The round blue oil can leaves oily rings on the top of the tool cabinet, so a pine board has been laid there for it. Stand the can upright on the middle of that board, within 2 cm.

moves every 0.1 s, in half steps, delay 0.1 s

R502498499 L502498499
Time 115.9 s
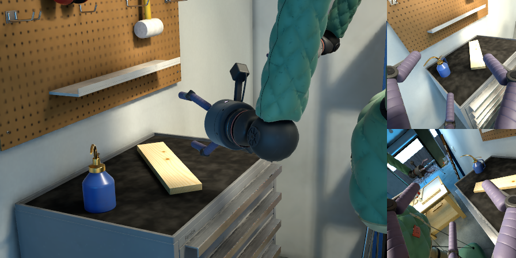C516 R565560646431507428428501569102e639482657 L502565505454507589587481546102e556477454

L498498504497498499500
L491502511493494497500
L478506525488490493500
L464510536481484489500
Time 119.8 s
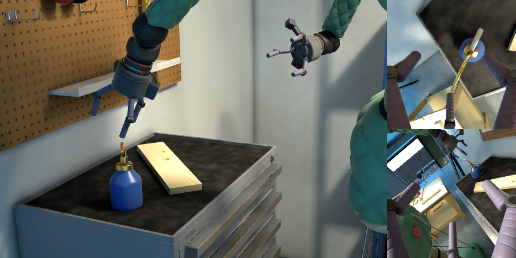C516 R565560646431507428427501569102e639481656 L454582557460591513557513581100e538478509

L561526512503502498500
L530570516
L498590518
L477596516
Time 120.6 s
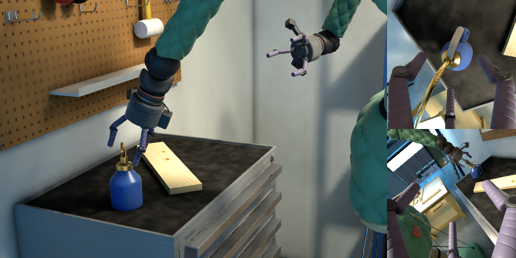C516 R565560646431507428428501569102e639481656 L458603562462591515558511580087e535487513

L485534503
L493518500
hold
hold
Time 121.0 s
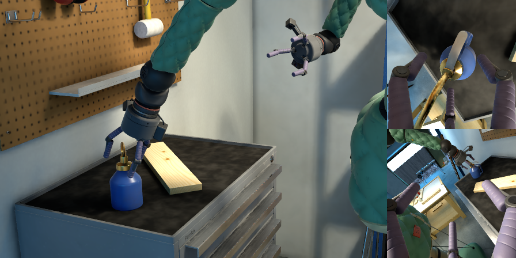C516 R565560646431507428428501569102e639481656 L456610563462591515558512580087e531494515

L501496497
hold
L501496497500500500460
L502498499500500500460
L502496499500500500460
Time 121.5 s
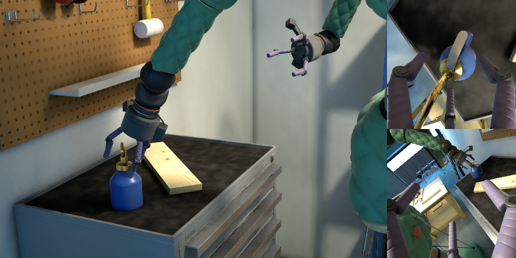C516 R565560646431507428428501569102e639481656 L456610563461591515558512580087e531495515

hold
L502496496501500502460
L502498496501500502460
L502498496500500500460
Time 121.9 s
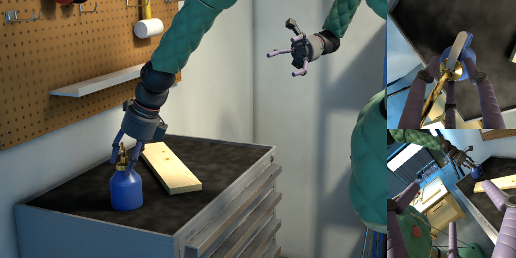C516 R565560646431507428428501569102e639481656 L456609563461591515558512580047e531495515

L502498499500500500460
L502498499500500500460
L502498499500500500490
L502496499500500500490
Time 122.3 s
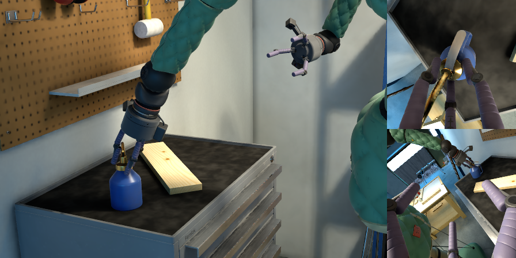C516 R565560646431507428428501569102e639481656 L456609563461591515558512580041e531495515

L503484501500500500490
L505468504
L507446517503504501500
L512430535501506502500
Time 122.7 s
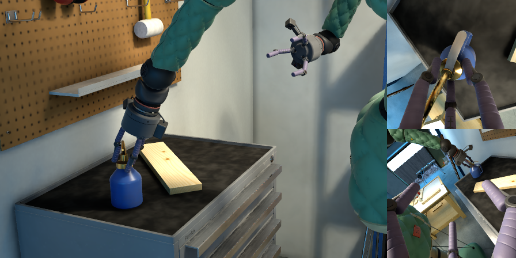C516 R565560646431507428428501569102e639481656 L456608564462591515558512580040e532493516

L522432565501510502500
L531442592500514500500
L538460610500514500500
L541476617500514500500e516512566
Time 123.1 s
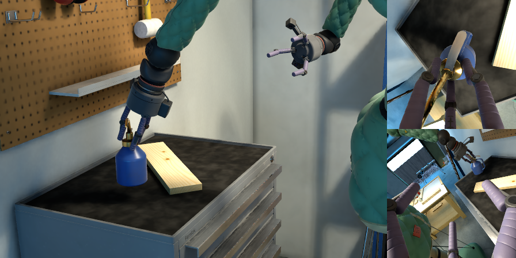C516 R565560646431507428428501569102e639481656 L460597576463591517564512576040e534487519

L539484618501512502500e515518569
L539492618503512501500
L541496617503510501500
L541502617503510501500
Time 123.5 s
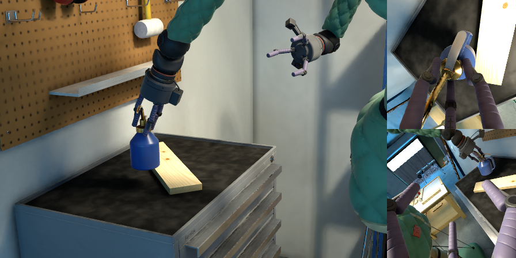C516 R565560646431507428428501569102e639481656 L466595598464591520569512571040e537488531

L541508617501510502500
L538510614501512502500
L535514605500512500500
L532514590500510500500
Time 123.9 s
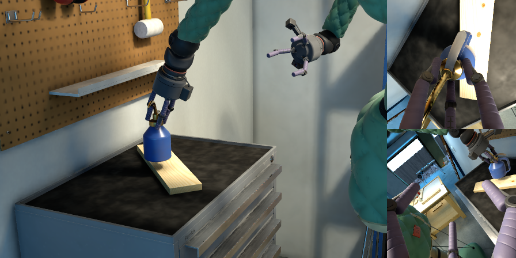C516 R565560646431507428428501569102e639481656 L473597619465591522573512567040e539494544

L524514568503508501500
L519510545503506501500
L510504522
hold
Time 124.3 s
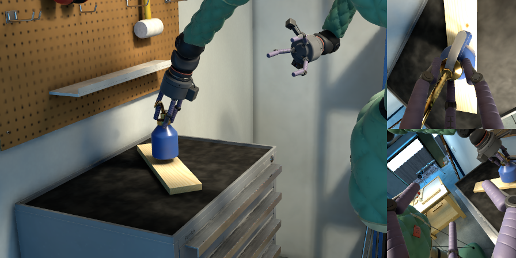C516 R565560647431507428428501569102e639481656 L477601631466591524576511563040e541500553

hold
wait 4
L502492496
hold
hold
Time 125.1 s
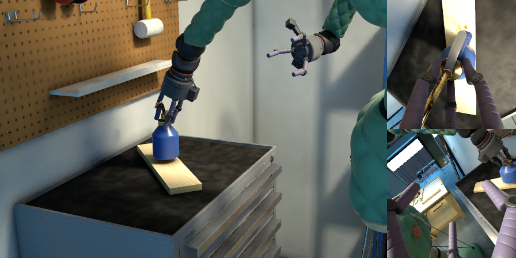C516 R565560646431507428428501569102e639481656 L477601631466591525577511563040e541500554

hold
L502500496
L503504493
L503510493
L503512493
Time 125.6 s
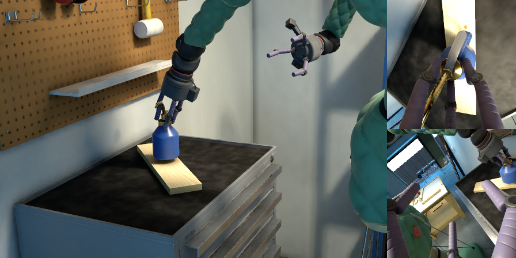C516 R565560646431507428428501569102e639481656 L477601631467591525577511563040e541501554

L501510494
L502506496
L502500496
hold
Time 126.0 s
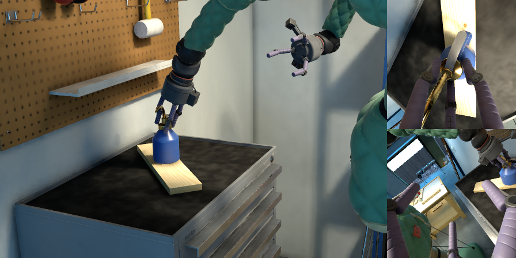C516 R565560646431507428428501569102e639481656 L477604631466591525577511563040e541502554

L502496496
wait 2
L502498496500500500540
L502498496500500500540
L502498496500500500540
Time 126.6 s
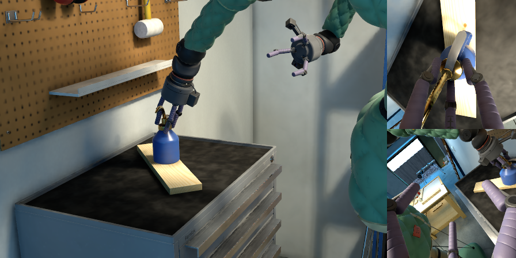C516 R565560646431507428428501569102e639481656 L477604631466591524577511563040e541502554

L502498496500500500540
L502498496500500500528
hold
hold
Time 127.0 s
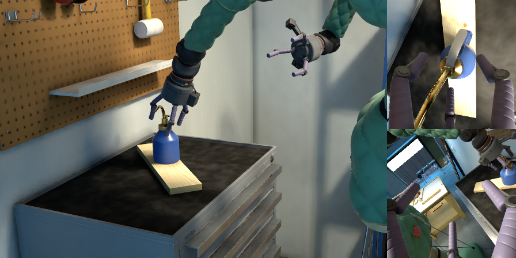C516 R565560646431507428428501569102e639481656 L477604631467591524577511563086e541502554

hold
L504490495
L507480493
L514462488
L522444483
